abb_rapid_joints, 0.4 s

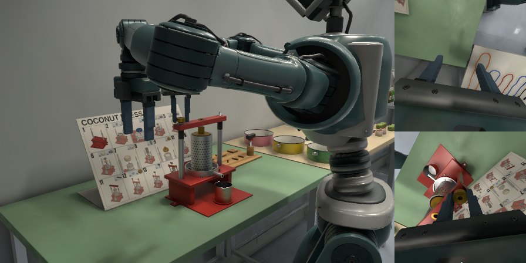R joints 103 12 -93 88 -78 90 -51, 445 8 275, 0 0 -100, 81 59 0, 27. L joints 115 66 -101 113 -76 96 -64, 400 299 302, 0 0 -100, -94 35 0, 70. Torso joints 439. Base. Camera -38 929 485, 41 -88 -24, -91 -42 0
T_ROB_R: MoveAbsJ [102.6,12.4,-93.3,88.0,-77.7,90.0,-51.0], vmax, fine, tool0;
T_ROB_R: g_MoveTo 26.9;
T_ROB_L: MoveAbsJ [114.9,66.0,-101.4,113.2,-76.4,96.5,-63.7], vmax, fine, tool0;
T_ROB_L: g_MoveTo 69.6;
Set_torso [438.7];
Set_base [0.0,0.0,0.0];

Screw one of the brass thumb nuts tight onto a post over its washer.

T_ROB_R: MoveAbsJ [106.1,11.8,-97.4,87.9,-74.1,86.9,-1.9], vmax, fine, tool0;
T_ROB_R: g_MoveTo 18.0;
T_ROB_L: MoveAbsJ [115.0,66.1,-101.3,113.1,-76.2,96.6,-63.8], vmax, fine, tool0;
Set_torso [437.4];
Set_base [-0.1,0.1,0.0];
